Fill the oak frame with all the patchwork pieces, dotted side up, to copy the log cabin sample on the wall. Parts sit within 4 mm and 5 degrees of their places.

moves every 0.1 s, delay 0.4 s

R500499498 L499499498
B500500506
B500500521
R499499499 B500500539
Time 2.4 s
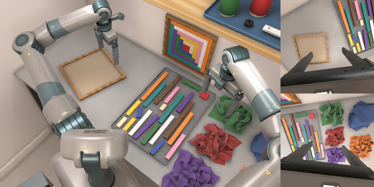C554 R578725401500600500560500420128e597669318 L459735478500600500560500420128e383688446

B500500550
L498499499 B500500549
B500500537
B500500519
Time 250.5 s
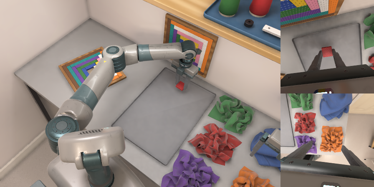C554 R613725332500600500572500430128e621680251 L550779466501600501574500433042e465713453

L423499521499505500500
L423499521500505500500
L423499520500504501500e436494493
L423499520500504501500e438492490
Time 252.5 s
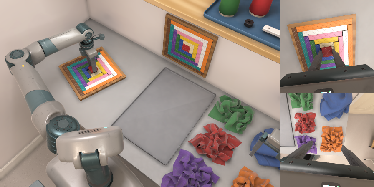C554 R613725333500600500572500430128e622680251 L428782500500600500555500417042e369705439

hold
hold
L501498498
L502498498
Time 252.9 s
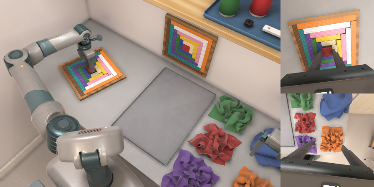C554 R613725333500600500572500430128e622680251 L426784500500600500555500416043e368705438

hold
hold
hold
hold
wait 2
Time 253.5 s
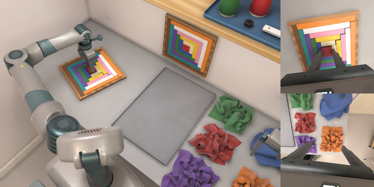C554 R613725333500600500572500430128e622680251 L427784500500600500555500416043e368705438

hold
hold
L500501499
L500504499500501499500
L500508499
L499509499
L499508498500500500500
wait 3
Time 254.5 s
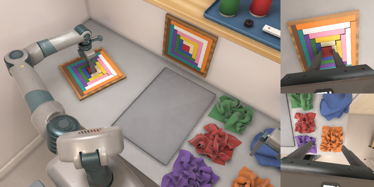C554 R613725333500600500572500430128e622680251 L427785500500600500554500416043e368705439

hold
L500499499500500500512
hold
hold
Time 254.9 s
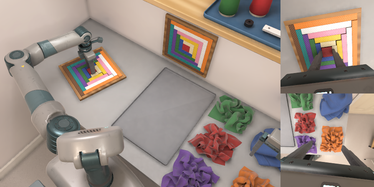C554 R613725333500600500572500430128e622680251 L427788500500600500554500416043e369706439

hold
L500493499
L500484499
L500475498
L501472495
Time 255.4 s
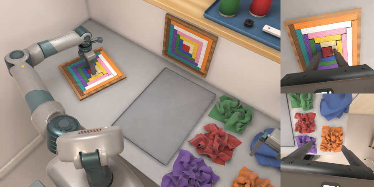C554 R613725333500600500572500430128e622680251 L427788500500600500554500416055e369706439

L502464490
L503452484
L503441479
L503436478
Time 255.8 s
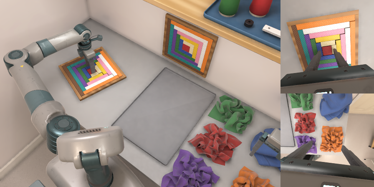C554 R613725333500600500572500430128e622680251 L427783500500600500554500416055e368705438

L503444480
L502457485
L501473490
L500486494
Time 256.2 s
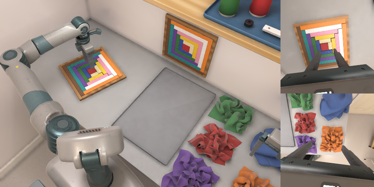C554 R613725333500600500572500430128e622680251 L428770496501600500554500416055e366703436

hold
hold
hold
hold
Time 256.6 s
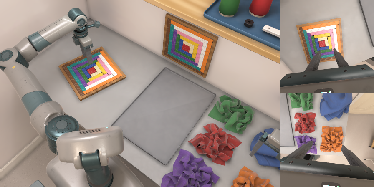C554 R613725333500600500572500430128e622680251 L428753490501600501554500416055e364700435

hold
hold
hold
hold
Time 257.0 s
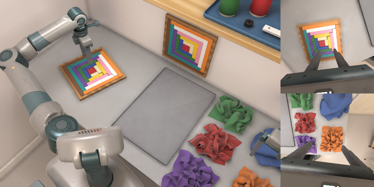C554 R613725333500600500572500430128e622680251 L428753490500600500554500416055e364700435

hold
hold
hold
hold
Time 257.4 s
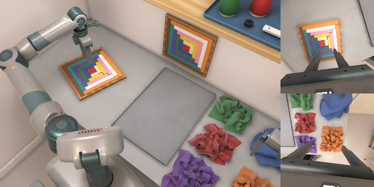C554 R613725333500600500572500430128e622680251 L428753490500600500554500416055e364700435

L500498499
hold
hold
hold
L500499499
done
